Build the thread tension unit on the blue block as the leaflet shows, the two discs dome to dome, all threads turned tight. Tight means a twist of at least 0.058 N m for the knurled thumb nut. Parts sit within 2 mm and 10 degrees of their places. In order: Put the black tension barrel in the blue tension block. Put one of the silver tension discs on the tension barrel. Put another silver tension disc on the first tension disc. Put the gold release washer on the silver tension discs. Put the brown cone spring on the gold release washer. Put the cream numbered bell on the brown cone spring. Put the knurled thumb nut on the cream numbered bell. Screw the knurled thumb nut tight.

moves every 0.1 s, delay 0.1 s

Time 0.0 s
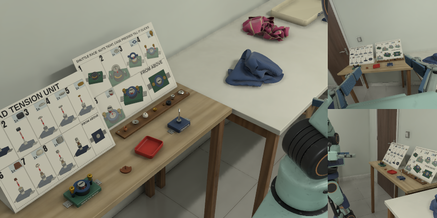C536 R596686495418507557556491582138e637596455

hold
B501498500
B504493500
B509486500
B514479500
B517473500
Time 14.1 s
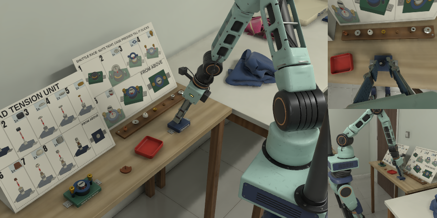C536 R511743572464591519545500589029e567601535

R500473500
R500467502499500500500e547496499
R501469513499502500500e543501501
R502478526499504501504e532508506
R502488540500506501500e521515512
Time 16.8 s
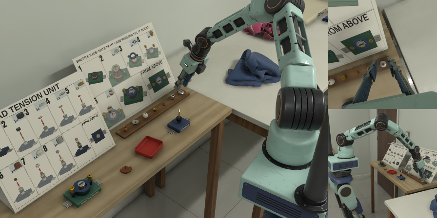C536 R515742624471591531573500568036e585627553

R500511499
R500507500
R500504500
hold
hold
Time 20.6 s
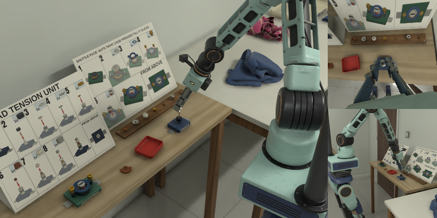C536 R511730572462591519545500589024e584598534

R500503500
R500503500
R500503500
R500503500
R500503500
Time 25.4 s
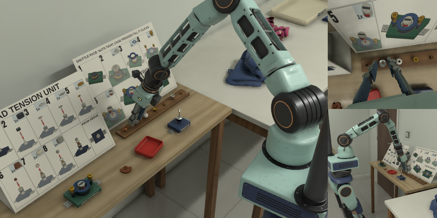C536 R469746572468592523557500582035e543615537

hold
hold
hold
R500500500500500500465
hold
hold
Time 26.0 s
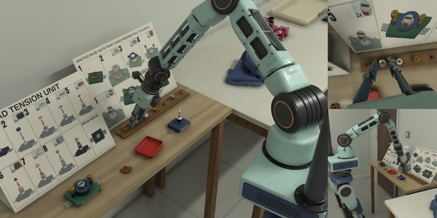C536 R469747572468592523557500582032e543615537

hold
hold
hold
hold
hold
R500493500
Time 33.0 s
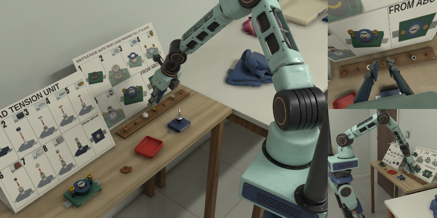C536 R487742593469592525564500577029e563617546

hold
R500505500
R500510499
R500511499
R501509500
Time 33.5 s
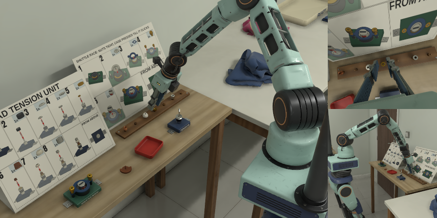C536 R487744593469592525564500577029e562618546

R501506500
R500504500
hold
hold
hold
R500500500500500500471
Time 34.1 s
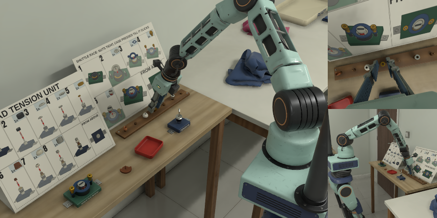C536 R487747593469592525564500577029e560619547

hold
hold
hold
hold
hold
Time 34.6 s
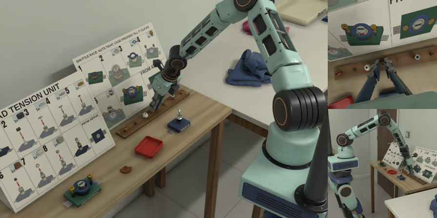C536 R487747593469592525564500577015e560619547

hold
hold
R500492500
R501483499
R507471494500497500500
R515463487500494500500
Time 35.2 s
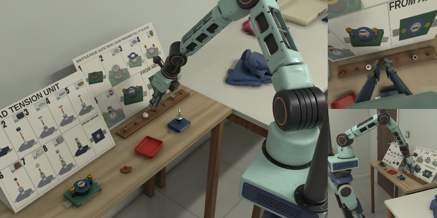C536 R487742593469592525563500577015e562617546

R524463479500491500500
R531470472499489500500
R534480469499490500500
R533488469499491500500
R527497474499493500500
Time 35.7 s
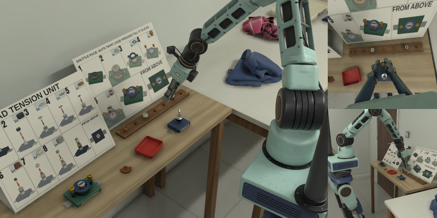C536 R502726580465591521550499586015e581602538

R520504482499496500500
R511507490499498500500
R505507495
R502506498
R500504500
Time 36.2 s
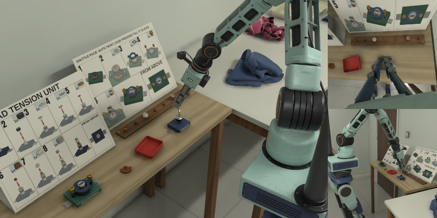C536 R510728572464592518545500589015e587599535

R500502500
R500501500
hold
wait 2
R501502500
R501503500
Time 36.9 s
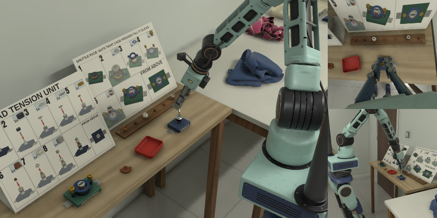C536 R510729572464592518545500589015e586599535

R501504499
R501504499
R500504500
R500503500
R500502500
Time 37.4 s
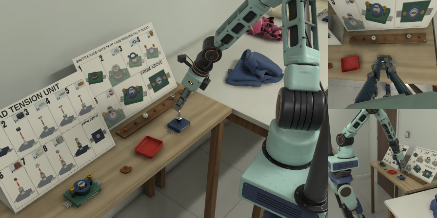C536 R510731572464592518545500589015e585600535

hold
hold
R500505500
R500511500
R500515500
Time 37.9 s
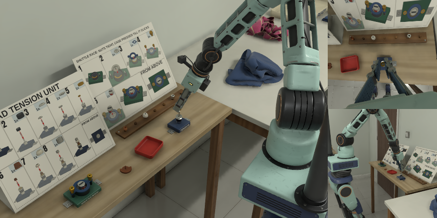C536 R510732572464592518545500589015e584600536

R500515501
R500511501
R500506500500500500513
R500502500
hold
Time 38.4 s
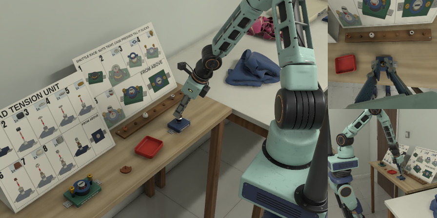C536 R510738572464591518545500589015e577601537

hold
hold
hold
hold
hold
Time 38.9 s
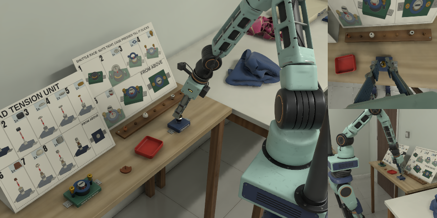C536 R510739572464592518545500589028e577601537

hold
hold
R500492500
R499483500
R496475499
R489473498500501500500
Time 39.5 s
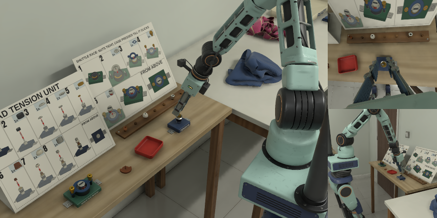C536 R510734572464592518545500589028e581601537

R472478495
R456487491500502500500
R447496489500503500500
R446501489500503500500
R446506489500503500500
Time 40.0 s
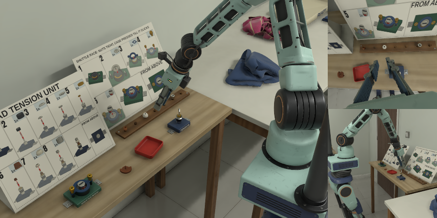C536 R490726568465592519549500587028e574599534

R448511490500503500500
R450516490501503500500e451516496
R455521491501502500500e453518495
R467523493
R480522497501501500500
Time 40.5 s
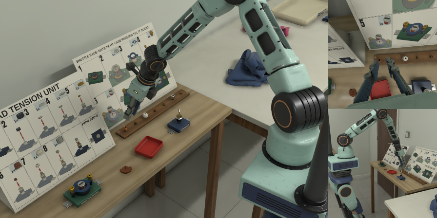C536 R463734563466592520552500585028e549607534

R491517499
R497511500
R500506500500500501500
R500503501
R500502500
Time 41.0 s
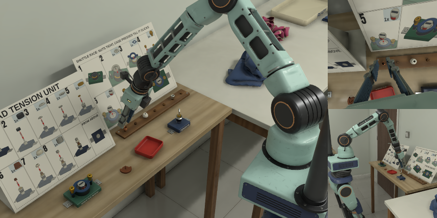C536 R459741562466592521553500585028e540612533

R500501500
hold
R500500500
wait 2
R500505500
R500510500
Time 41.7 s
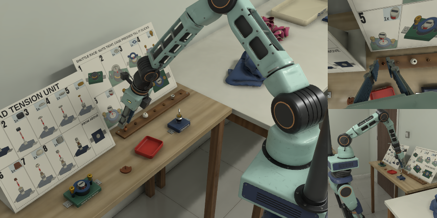C536 R459742563466592521553500585028e540613533

R500511500
R500509500
R500505500
R500503500
hold
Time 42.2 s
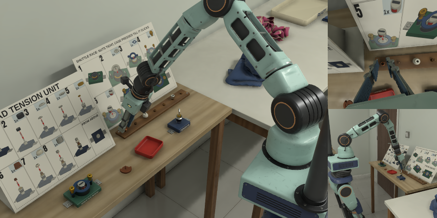C536 R459746562466592521553500585028e537615533

hold
hold
R500500500500500500472
hold
hold
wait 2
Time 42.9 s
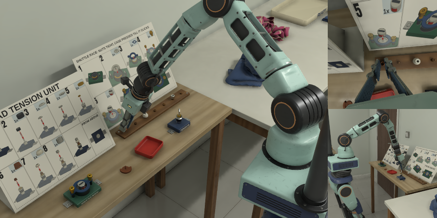C536 R459747562466592521553500585014e537615533

R500500500
hold
hold
R501491500
R503482501
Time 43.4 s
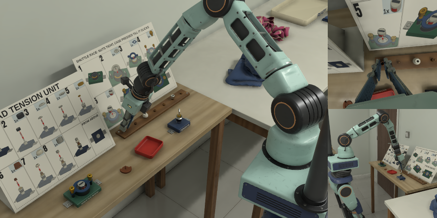C536 R459746562466592521553500585013e537615533

R515471503500499500500
R529467505500498500500
R540468508500497500500
R548475510499497500500
R552482511499497500500
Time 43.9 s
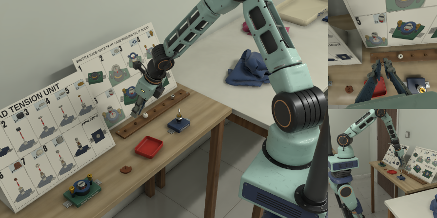C536 R473731565465591521551499586013e551604533

R555487511499497500500
R555492511499497500500
R552495511499497500500
R544499509
R534504506500499499500
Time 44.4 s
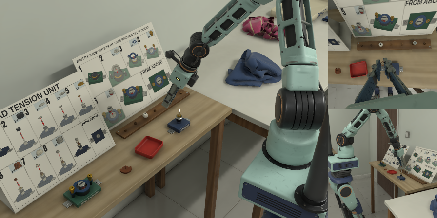C536 R502725571464591519546500589013e579598534

R521507504500499499500
R511507502
R505506502
R501505501
R500503500
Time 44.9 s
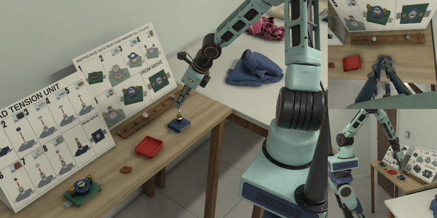C536 R510728572465592518545500589013e587599534

hold
hold
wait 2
R500502500
R501503499
R501503499
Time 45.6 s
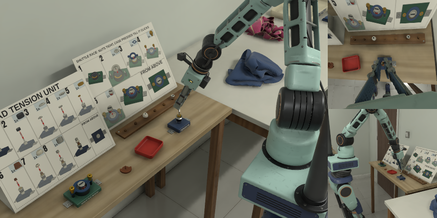C536 R510729572465592518545500589013e586599535

R500503500
R500504500
R500504500
hold
hold
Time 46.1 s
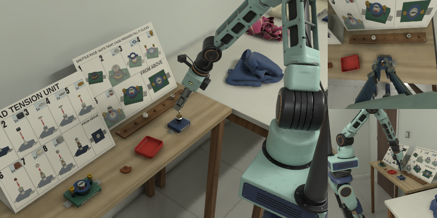C536 R510731572465592518545500589012e585599535

R500500500
hold
R500501500
R500505500
R500510500
R500513500
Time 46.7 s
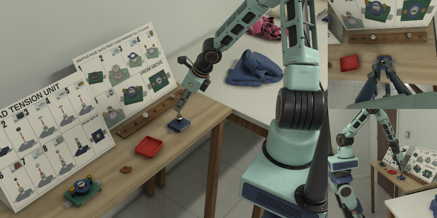C536 R510733572464592518545500589013e584600535

R500514500
R500510500
R500506500500500500515
hold
hold
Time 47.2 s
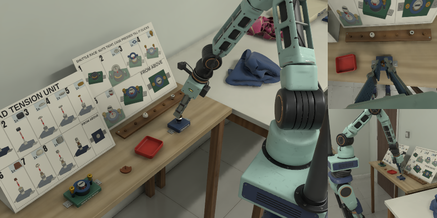C536 R510738572464592518545500589020e578601537

hold
hold
hold
R500492500
R499484501
R496476502500501500500
